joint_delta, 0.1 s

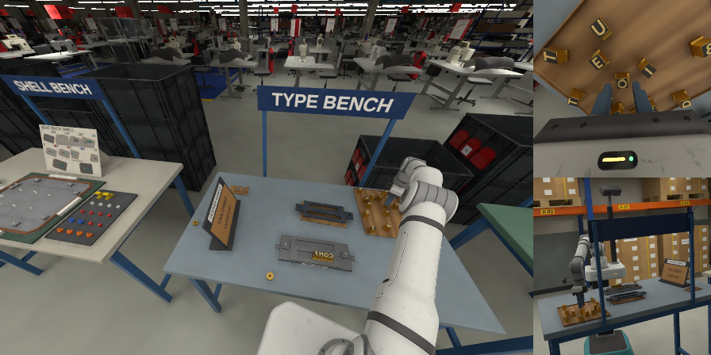R joints 12 69 44 0 67 97, 786 -153 59, 0 0 -100, -94 33 0, 32. Torso joints 594. Base. Head 23 42. Camera 1 183 753, 68 29 -67, 39 -92 0

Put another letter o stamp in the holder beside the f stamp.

R500510498500493495500 B500500500
